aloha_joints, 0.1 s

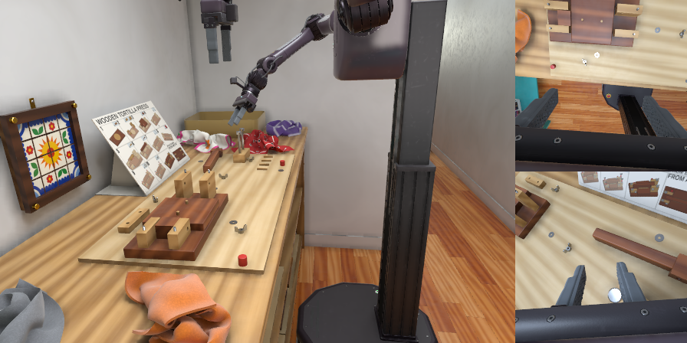R joints 92 70 -123 105 -19 10 -91, 519 -216 1002, 40 57 -72, 63 -74 -24, 40. L joints -13 135 27 115 -75 42 137, 412 306 1262, 0 0 -100, 0 -100 0, 110. Torso joints 861. Base. Camera 175 1186 1279, 17 -93 -32, -99 -17 -4
[-0.232, 2.354, 0.471, 2.009, -1.306, 0.730, 2.396, 1.00, 1.602, 1.221, -2.141, 1.837, -0.327, 0.172, -1.592, 0.36, 0.861, 0.000, 0.000, 0.000]

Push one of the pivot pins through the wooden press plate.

[-0.235, 2.356, 0.471, 2.006, -1.305, 0.730, 2.395, 1.00, 1.546, 1.275, -2.176, 1.717, -0.190, 0.471, -1.914, 0.36, 0.861, 0.000, 0.000, -0.001]
